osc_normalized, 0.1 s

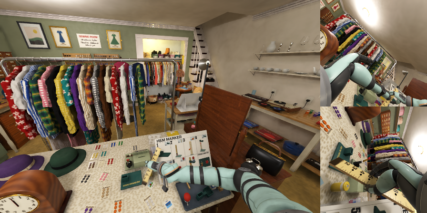R 516 -192 168, 58 -16 -80, 63 72 31, 25, tips 13 21 104, 20 58 105, 6 58 105. L 347 181 266, 21 -96 17, -92 -26 -30, 81, tips 13 10 103, 18 -89 104, 3 -89 105. Base. Camera 87 -40 778, 82 -40 -41, -43 -90 1

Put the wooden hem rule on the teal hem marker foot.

[0.054, 0.108, 0.027, -0.077, -0.055, 0.071, 0.75, 0.000, 0.000, 0.000, 0.000, 0.000, 0.000, 0.000, 0.000, 0.000, 0.000, 0.000, 0.000, 0.000, 0.000, 0.000, -1.00, 0.000, 0.000, 0.000, 0.000, 0.000, 0.000, 0.000, 0.000, 0.000, 0.000, 0.000, 0.000]
